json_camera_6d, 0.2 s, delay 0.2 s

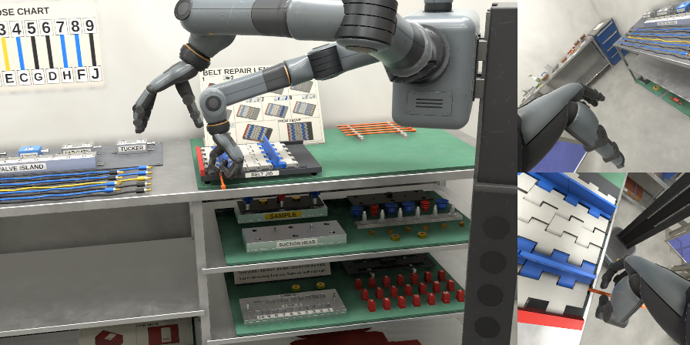R -109 11 1776, -41 85 34, 90 44 -1, 4, tips 17 31 108, 25 59 109, 6 44 69, -13 41 61. L -185 -103 1293, 3 95 31, 100 -4 3, 96, tips 17 13 122, 29 -106 123, 6 -107 125, -18 -107 121. Base. Camera 598, -3 -95 -31
{"right": {"position": [-0.109, 0.011, 1.776], "rotation": [0.159, -0.297, 0.941, 0.900, 0.436, -0.014], "gripper": 0.004, "thumb": [0.017, 0.031, 0.108], "index": [0.025, 0.059, 0.109], "middle": [0.006, 0.044, 0.069], "ring": [-0.013, 0.041, 0.061]}, "left": {"position": [-0.185, -0.103, 1.293], "rotation": [-0.037, -0.309, 0.950, 0.999, -0.042, 0.025], "gripper": 0.096, "thumb": [0.017, 0.013, 0.122], "index": [0.029, -0.106, 0.123], "middle": [0.006, -0.107, 0.125], "ring": [-0.018, -0.107, 0.121]}, "base": [0.000, 0.000, 0.000]}

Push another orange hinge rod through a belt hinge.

{"right": {"position": [-0.109, 0.013, 1.771], "rotation": [0.159, -0.298, 0.941, 0.900, 0.436, -0.014], "gripper": 0.007, "thumb": [0.017, 0.030, 0.108], "index": [0.026, 0.063, 0.110], "middle": [0.006, 0.044, 0.074], "ring": [-0.013, 0.040, 0.066]}, "left": {"position": [-0.185, -0.103, 1.293], "rotation": [-0.037, -0.309, 0.950, 0.999, -0.042, 0.025], "gripper": 0.096, "thumb": [0.017, 0.013, 0.122], "index": [0.029, -0.106, 0.123], "middle": [0.006, -0.107, 0.125], "ring": [-0.018, -0.107, 0.121]}, "base": [0.000, 0.000, 0.000]}
